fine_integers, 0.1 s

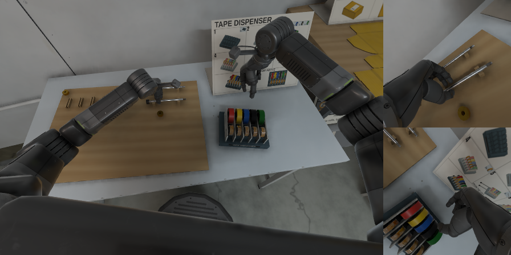R 537 -145 136, -39 -20 -90, 85 29 -44, 29, tips 15 17 124, 15 78 126, 6 44 74, -10 40 66, -21 39 59. L 536 213 44, 0 0 -100, -98 -20 0, 15, tips 16 -31 125, 24 -61 126, 6 -62 126, -10 -40 66, -21 -39 60. Base. Head 7 58. Camera 79 9 621, 50 7 -87, 12 -99 0
53719,-14475,13577,-16543,-23451,5949,2889,1522,1677,12416,1453,7755,12551,607,4377,7440,-959,4013,6590,-2145,3925,5949,53620,21337,4401,-24349,19843,33,1539,1553,-3123,12482,2398,-6131,12574,588,-6193,12562,-970,-3978,6608,-2143,-3867,5979,0,0,0,1252,10087

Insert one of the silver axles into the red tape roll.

53734,-14487,13571,-16538,-23448,5939,2904,1535,1682,12418,1447,7731,12548,605,4389,7462,-962,4027,6591,-2150,3924,5957,53608,21352,3476,-24349,19832,30,461,1453,-3723,12482,2398,-5531,12574,588,-5593,12562,-974,-3975,6607,-2125,-3860,5976,1,-3,-2,1223,10084
